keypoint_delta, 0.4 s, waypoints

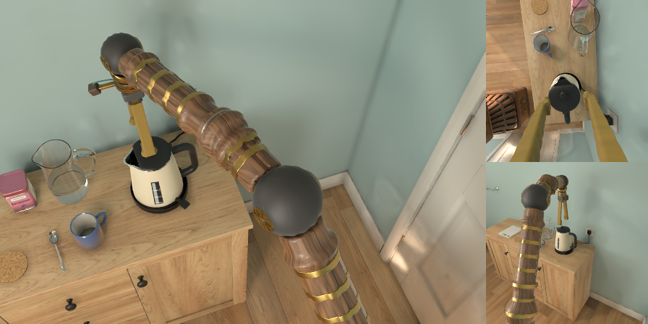R -268 1295 907, 1 100 0, -38 0 92, 92. Camera 1593, 1 85 53, 100 -1 0

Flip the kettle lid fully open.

R500506500499501501499500500
